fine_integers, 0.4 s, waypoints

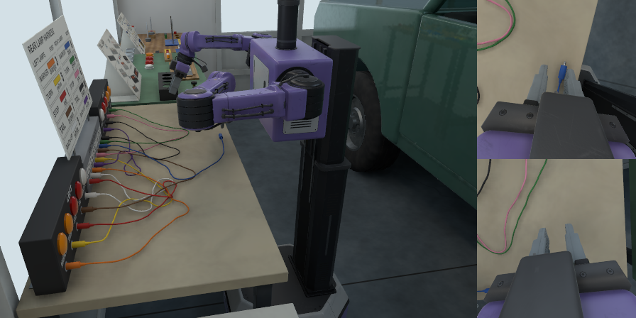R 399 -412 119, 42 0 -91, -1 -100 0, 30. L 256 -141 63, 3 -49 -87, -100 -6 0, 30. Base. Camera 433 1210 626, -17 -87 -46, -98 19 0
39851,-41165,11883,-30637,127,-6818,2950,25631,-14062,6297,19908,-18837,5275,3003,0,0,0

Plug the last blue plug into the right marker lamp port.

39859,-41123,11872,-30638,126,-6820,2950,24117,-14243,6036,19236,-19383,5119,3003,0,0,-3
